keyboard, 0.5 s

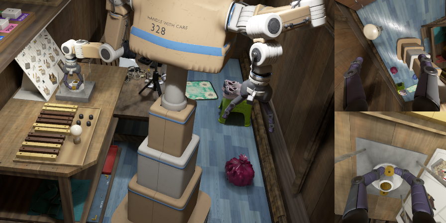R -436 1048 1673, 0 100 0, -99 0 -13, 18, tips 0 -20 145, 0 14 145. L 302 646 893, 0 100 0, -92 0 40, 126, tips 0 75 146, 0 -74 147. Base. Camera 1113, 4 57 82, 100 -7 0

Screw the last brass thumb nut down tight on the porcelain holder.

R> e40 x13 thumb 0 -21 10 index 0 30 17 L> a1
